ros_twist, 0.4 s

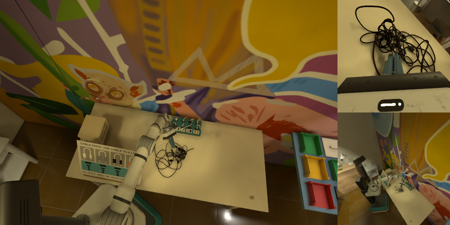R 643 56 768, -39 -77 -50, -87 13 48, 2. Base. Camera 173 -166 2194, 41 26 -87, 62 -78 6

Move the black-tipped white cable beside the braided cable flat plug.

twist: {linear: {x: -0.009, y: -0.016, z: 0.006}, angular: {x: 0.03, y: -0.59, z: -0.03}}
gripper: {position: 0.000}
cmd_vel: {linear: {x: 0.000, y: 0.000}, angular: {z: 0.000}}
